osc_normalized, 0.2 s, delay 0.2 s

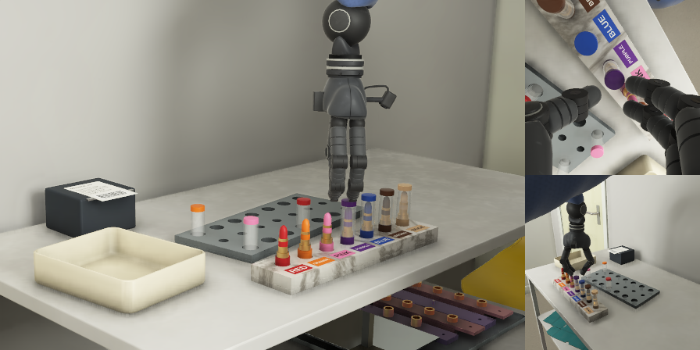R 620 6 123, -5 8 -100, -57 82 9, 25, tips 0 -24 176, 15 23 178, -15 24 177. Camera 68 1276 472, 47 -85 -24, -87 -49 2

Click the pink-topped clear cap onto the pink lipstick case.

[0.258, 0.136, -0.039, -0.009, -0.019, -0.033, 0.70, 0.000, 0.004, -0.001, 0.000, -0.006, 0.000, 0.000, -0.011, -0.002]
